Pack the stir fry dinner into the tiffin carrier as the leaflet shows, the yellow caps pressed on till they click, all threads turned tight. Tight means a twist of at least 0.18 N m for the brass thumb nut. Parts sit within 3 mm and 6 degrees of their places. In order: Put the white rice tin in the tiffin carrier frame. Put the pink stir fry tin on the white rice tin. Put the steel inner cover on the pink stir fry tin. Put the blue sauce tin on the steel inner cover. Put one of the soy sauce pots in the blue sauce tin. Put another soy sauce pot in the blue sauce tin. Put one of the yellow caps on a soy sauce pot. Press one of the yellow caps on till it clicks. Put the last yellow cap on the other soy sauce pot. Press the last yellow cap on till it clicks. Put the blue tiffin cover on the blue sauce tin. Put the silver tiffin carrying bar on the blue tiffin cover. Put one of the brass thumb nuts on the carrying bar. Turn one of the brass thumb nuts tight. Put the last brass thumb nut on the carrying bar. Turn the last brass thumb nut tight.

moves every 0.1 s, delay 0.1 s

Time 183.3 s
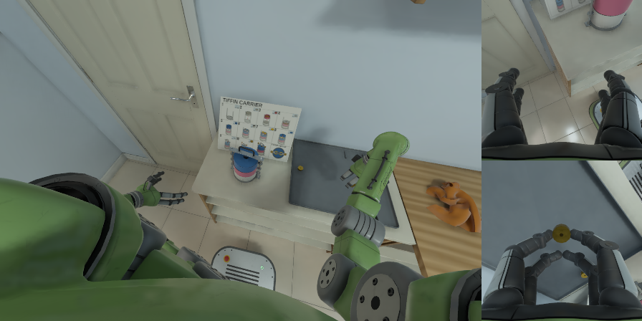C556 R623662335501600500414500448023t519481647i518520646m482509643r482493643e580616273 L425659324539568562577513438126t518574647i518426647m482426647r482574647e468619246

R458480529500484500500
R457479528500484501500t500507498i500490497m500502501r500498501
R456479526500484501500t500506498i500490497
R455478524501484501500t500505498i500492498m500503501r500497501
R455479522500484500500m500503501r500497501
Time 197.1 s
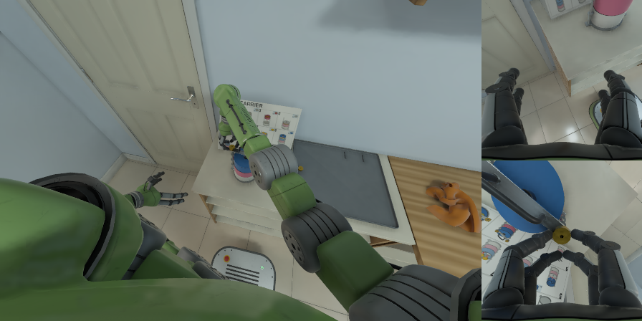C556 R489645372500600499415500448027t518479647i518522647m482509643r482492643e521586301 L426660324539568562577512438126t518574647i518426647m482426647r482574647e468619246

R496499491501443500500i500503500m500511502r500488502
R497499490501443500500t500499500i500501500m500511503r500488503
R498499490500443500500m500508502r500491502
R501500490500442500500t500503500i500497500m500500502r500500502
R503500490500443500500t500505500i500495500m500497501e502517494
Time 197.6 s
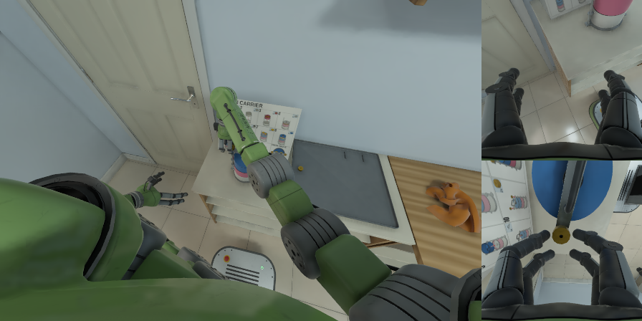C556 R487645369500600500495500400034t518475647i518525647m482521646r482479646e520591299 L426660324539568562577512438126t518574647i518426647m482426647r482574647e468619246

R504499491500447500500t500505500i500495500
R503499494500467500500t500501500i500499500r500502500
R502499498500492500500t500504499i500495499m500494498r500506498
R499499502500522500500t500507497i500490496m500490496r500511496
R498499505500546500500t500509496i500488495m500488495r500512495
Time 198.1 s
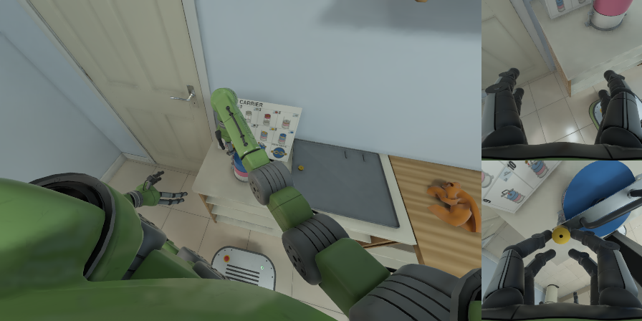C556 R487644366500600500558500418024t518479647i518520646m482516646r482484646e520595297 L426658324539568562577512438126t518574647i518426647m482426647r482574647e468619246

R499499507500556500500t501508497m500492497
R500498508500558500500t501510497i500488496m500494498r500506498
R502498507500558500500m500497500r500503500e500487507 Le499499500
R505499507500558500500
R506499506500558500500t500509497
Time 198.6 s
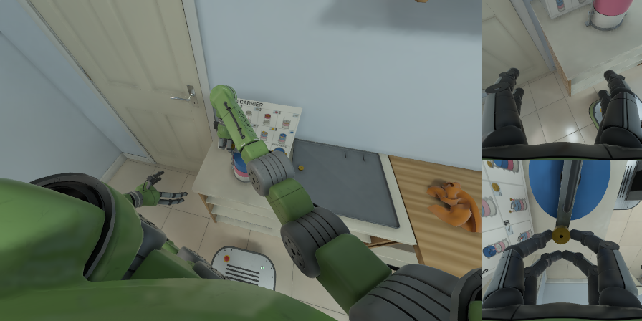C556 R487644370500600499458499409022t519481646i518519646m482507643r482493643e520587301 L426658324539568562577512438126t518574647i518426647m482426647r482574647e468619246

R507498504501557500500t500507498i500489497m500499500r500501500
R509499503501557500500t500505499i500491498m500502501r500498501
R509499501500554500500t500504499i500494498m500504501r500496501
R506499499500533500500t500503499i500495498m500505501r500495501
R503499499500512500500t500502499i500496499m500505501r500495501
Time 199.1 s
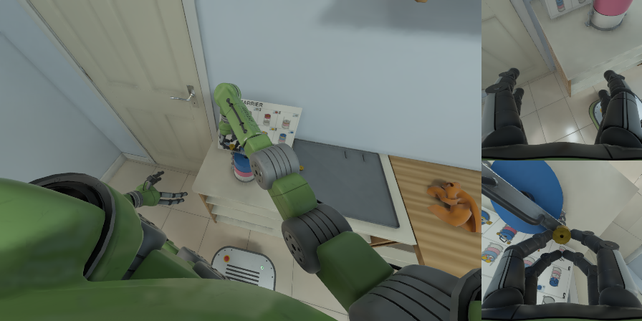C556 R491644373500600500401500487023t518481647i518520646m482510644r482491644e522582302 L426658324539568562577512438126t518574647i518426647m482426647r482574647e468619246

Rt500501499i500497499m500504501r500496501
Rt500504499i500493498m500499500r500501500
Rm500497499r500503499
R501499498500499500500t500501500i500498500m500499500r500501500
R500499498500495500500t500499500i500501500m500501500r500499500
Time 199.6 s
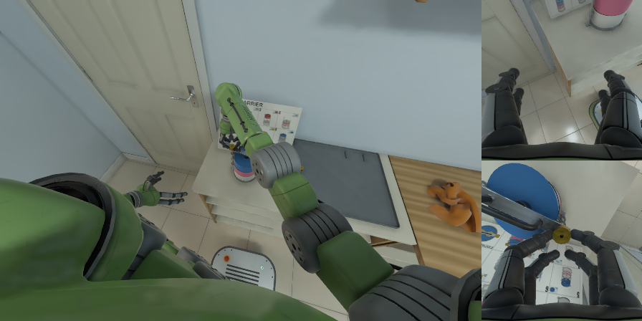C556 R491644373500600500400500491024t518480647i518520646m482511644r482489644e522581302 L426658324539568562577512438126t518574647i518426647m482426647r482574647e468619246

R496499497500475500500t500498500i500502500m500503500r500497500
R494499496500454500500t500498500i500502500m500504500r500496500
R493499495500444500500t500497500i500503500m500504500r500496500
R494499493500443500500t500496500i500503500m500504501r500496501
R495499491500443500500t500498500i500502500m500507501r500492501
